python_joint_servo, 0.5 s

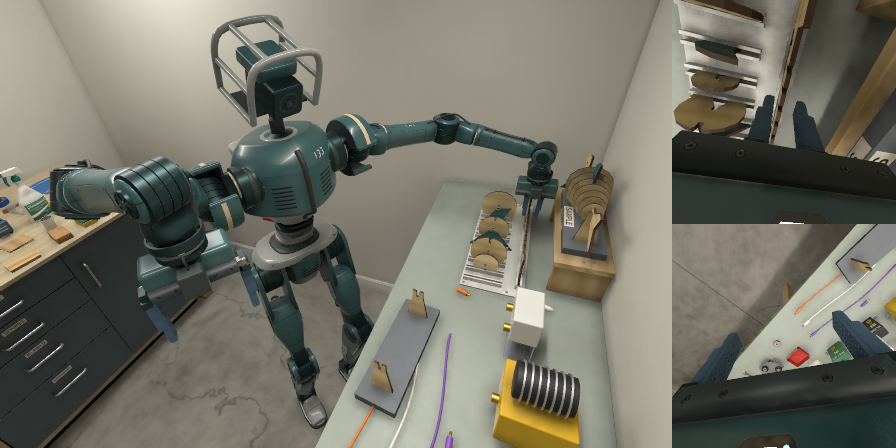R joints 142 45 -126 76 -58 103 -150, 474 -339 433, 0 0 -100, 12 99 0, 110. L joints 70 77 -81 55 92 -79 -83, 398 661 102, 0 1 -100, 87 49 0, 24. Torso joints 475. Base. Camera 879 -341 811, -71 40 -58, 55 82 -12
right.servo_j([2.480, 0.790, -2.198, 1.331, -1.012, 1.794, -2.612])
right.gripper.move(0.110)
left.servo_j([1.228, 1.351, -1.408, 0.963, 1.603, -1.385, -1.457])
left.gripper.move(0.024)
torso.move(0.475)
base.move(0.000, 0.000, 0.000)

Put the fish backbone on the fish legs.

left.servo_j([1.202, 1.340, -1.411, 0.952, 1.614, -1.356, -1.459])
